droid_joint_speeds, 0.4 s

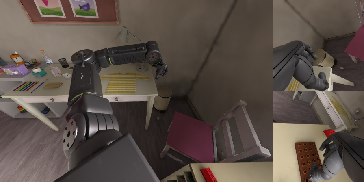R joints 109 81 -124 131 113 -51 -54, 333 -213 848, 0 0 -100, -1 100 0, 22, tips 14 15 90, 13 63 92, 5 37 62, -8 34 55, -18 33 50. L joints -46 101 56 112 78 -66 41, 502 377 987, 0 -1 -100, -100 -10 0, 22, tips 14 -16 90, 13 -63 92, 5 -37 63, -8 -34 55, -18 -33 50. Torso joints 624. Base. Head 55 41. Camera 101 69 1303, 43 62 -66, 82 -57 0

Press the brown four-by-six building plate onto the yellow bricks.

[0.00, 0.00, 0.00, 0.00, 0.00, 0.00, 0.00, 0.72, 0.000, 0.000, 0.000, 0.000, 0.000, 0.000, 0.000, 0.000, 0.000, 0.000, 0.000, 0.000, 0.000, 0.000, 0.000, 0.00, 0.00, 0.00, 0.00, 0.00, 0.00, 0.00, 0.72, 0.000, 0.000, 0.000, 0.000, 0.000, 0.000, 0.000, 0.000, 0.000, 0.000, 0.000, 0.000, 0.000, 0.000, 0.000, 0.000, 0.004, -0.010, 0.114, 0.00, 0.00]
